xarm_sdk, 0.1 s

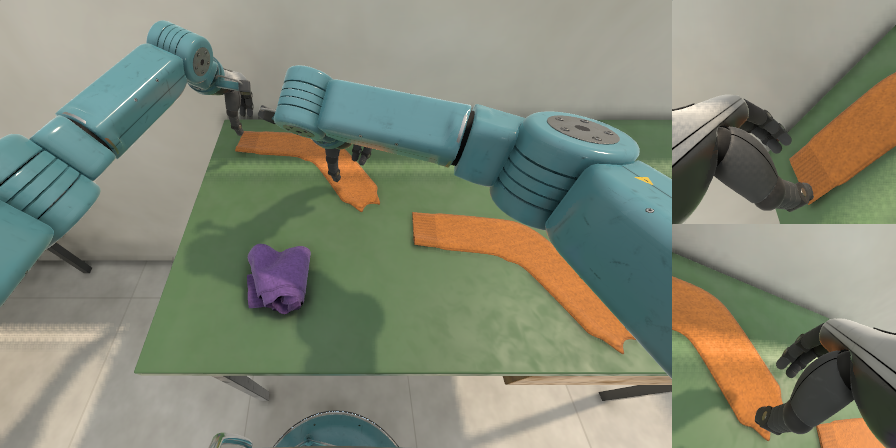R 598 -23 882, 2 -2 -100, 77 -64 3, 49, tips 15 15 124, 21 79 125, 4 79 126. L 743 207 883, 3 0 -100, -100 8 -3, 50, tips 15 -14 124, 21 -79 125, 4 -79 125. Base. Head 0 54. Camera 167 0 1287, 58 0 -81, 0 -100 0
right.set_servo_cartesian([597.6, -22.6, 881.9, 178.1, 0.0, 50.1])
right.set_gripper_position(437)
right.move_thumb(15.1, 14.6, 124.3)
right.move_index(21.2, 78.9, 125.4)
right.move_middle(3.9, 79.1, 125.6)
left.set_servo_cartesian([743.1, 206.5, 883.1, -178.2, 0.0, -94.6])
left.set_gripper_position(442)
left.move_thumb(15.4, -14.2, 124.1)
left.move_index(21.0, -78.8, 125.4)
left.move_middle(4.0, -79.4, 125.2)
base.move(0.0, 0.0, 0.0)
head.move(0.0, 54.3)

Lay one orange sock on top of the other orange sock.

right.set_servo_cartesian([595.6, -21.6, 854.9, 178.1, 0.0, 50.1])
right.set_gripper_position(357)
right.move_thumb(15.1, 19.6, 124.3)
right.move_index(21.2, 73.8, 125.4)
right.move_middle(3.9, 73.1, 125.6)
left.set_servo_cartesian([742.1, 206.5, 855.1, -178.2, 0.0, -95.1])
left.set_gripper_position(373)
left.move_thumb(15.4, -18.2, 124.1)
left.move_index(21.0, -73.8, 125.4)
left.move_middle(4.0, -74.4, 125.2)
